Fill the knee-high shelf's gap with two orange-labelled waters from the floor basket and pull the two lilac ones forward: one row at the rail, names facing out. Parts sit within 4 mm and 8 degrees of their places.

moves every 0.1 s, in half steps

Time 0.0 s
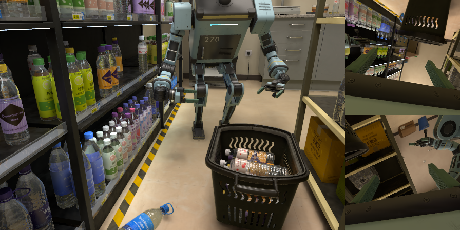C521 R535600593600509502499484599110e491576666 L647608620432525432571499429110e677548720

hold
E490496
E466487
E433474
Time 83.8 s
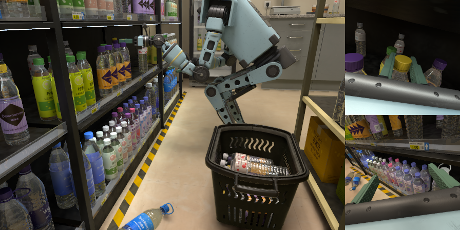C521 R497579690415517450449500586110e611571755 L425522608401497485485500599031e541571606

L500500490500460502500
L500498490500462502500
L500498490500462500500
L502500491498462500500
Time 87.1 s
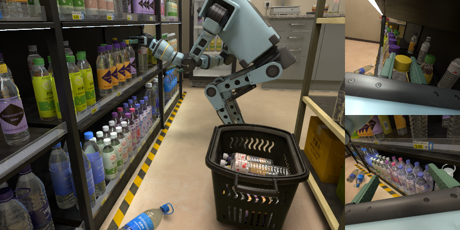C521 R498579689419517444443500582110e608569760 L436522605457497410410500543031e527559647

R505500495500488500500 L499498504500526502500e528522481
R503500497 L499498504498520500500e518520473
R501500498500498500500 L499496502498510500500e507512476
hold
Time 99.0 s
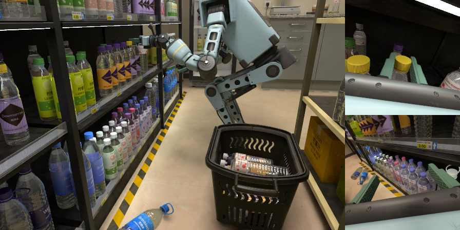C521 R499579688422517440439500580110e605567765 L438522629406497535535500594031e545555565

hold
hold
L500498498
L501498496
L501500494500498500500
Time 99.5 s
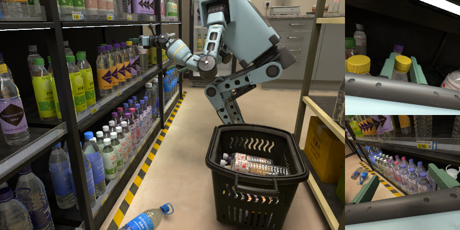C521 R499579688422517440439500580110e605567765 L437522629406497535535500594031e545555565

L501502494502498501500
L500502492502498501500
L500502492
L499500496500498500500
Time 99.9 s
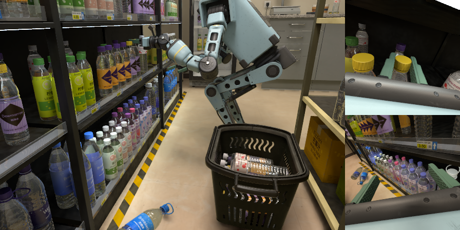C521 R499579688422517440439500580110e605567765 L437523627406496534534499594031e547556566

hold
hold
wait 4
L502498500
L502502500
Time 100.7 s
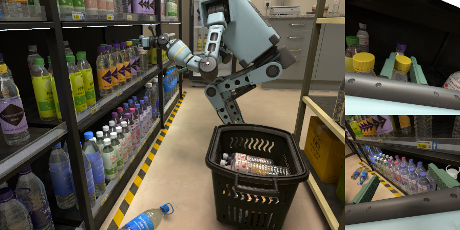C521 R499579688422517440439500580110e605567765 L437523627406496533533499594031e547556566

L500504500
L500506500
L500504500
hold
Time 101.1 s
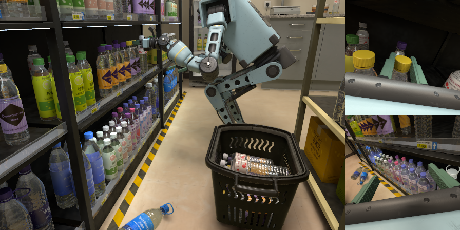C521 R499579688422517440439500580110e605567765 L437525627406496533533499594031e547556567

L500504500500500500515
hold
hold
hold
L500500500
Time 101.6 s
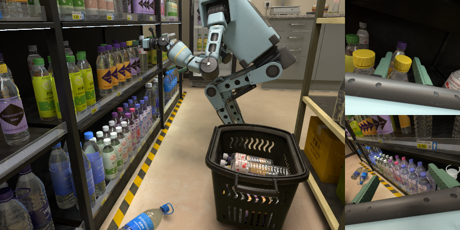C521 R499579688422517440439500580110e605567765 L437525627406496533533499594046e548557567

hold
hold
L510500498
L521500493
L540500486
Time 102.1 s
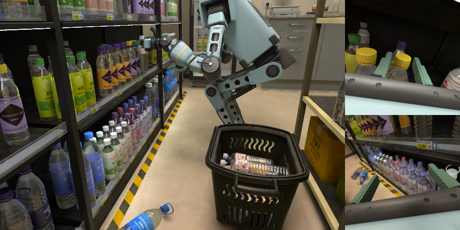C521 R499579688422517440439500580110e605567765 L441525626406496533533499594046e550557566

L557500480500500500540
L568510474500500498540
L571522469499500496540
L562544465499498494540
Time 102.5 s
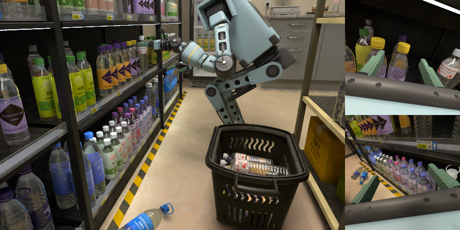C521 R499579688422517440439500580110e605567765 L455528620406498533533499594085e566554562

L551564461496496491532
L541582457495496487500
L537592456494496485500
L535596455494496485500
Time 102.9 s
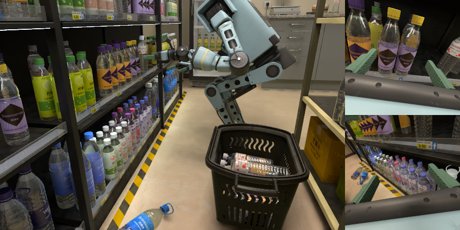C521 R499579688422517440439500580110e605567765 L464547611405509530530499595110e584550561

L533596455494496485500
L530588460494496485500
L527574467495496487500
L519552477
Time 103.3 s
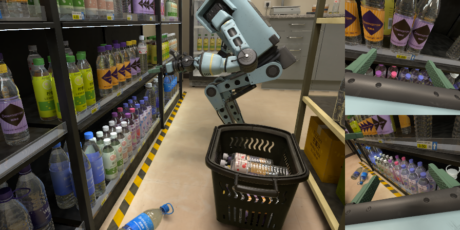C521 R499579688422517440439500580110e605567765 L470564603406519527528500596110e594546561

L511532485499498494500
L504516493
hold
hold
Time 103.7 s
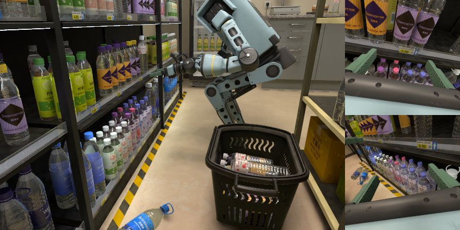C521 R499579688422517440439500580110e605567765 L471568602406521526527500596110e596545562

hold
hold
hold
hold
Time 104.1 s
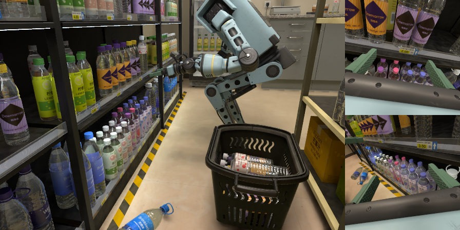C521 R499579688422517440439500580110e605567765 L471567602406521526527500596110e596545562

hold
hold
hold
hold
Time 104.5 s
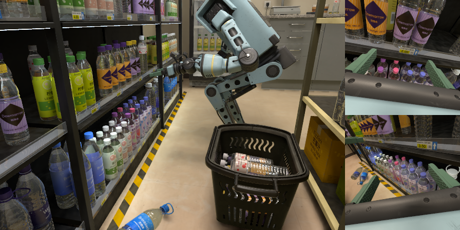C521 R499579688422517440439500580110e605567765 L471567602406521526527500596110e596545562

done
